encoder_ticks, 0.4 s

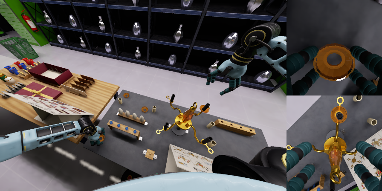R joints 70 86 -52 107 -86 107 1, 400 -432 400, 0 0 -100, -94 -34 0, 58, tips 18 -37 131, 19 37 131, -19 37 131, -19 -37 131. L joints 64 53 -110 100 -117 54 48, 382 246 29, 0 -1 -100, 99 -17 0, 41, tips 19 29 131, 19 -29 131, -19 -28 131, -19 29 131. Torso joints 820. Base. Head -10 50. Camera 129 -14 735, 63 -11 -77, -17 -98 0
2840,3028,1454,3261,1069,3263,2057,58,18,-37,131,19,37,131,-19,37,131,-19,-37,131,2773,2652,800,3182,719,2663,2599,41,19,29,131,19,-29,131,-19,-28,131,-19,29,131,820,0,0,2048,1935,2618

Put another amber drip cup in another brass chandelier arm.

2840,3028,1454,3261,1069,3262,2057,58,18,-38,131,19,37,131,-19,38,131,-19,-38,131,2874,2746,830,3401,744,2803,2776,27,19,22,129,19,-16,128,-19,-16,128,-19,16,128,820,0,0,2048,1935,2618
